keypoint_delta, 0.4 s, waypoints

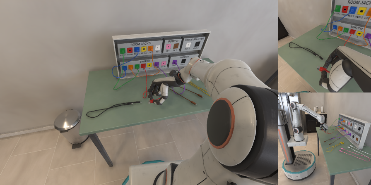R 79 510 441, -36 84 -39, -47 20 86, 0, tips 24 51 155, 26 79 157, 9 64 89, -14 61 79, -31 59 72. Base. Camera 583, 0 70 72, 100 0 0

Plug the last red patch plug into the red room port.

R490478520491483479499491480t506534479i507470477m500500500r500500500l501500500 B500500500
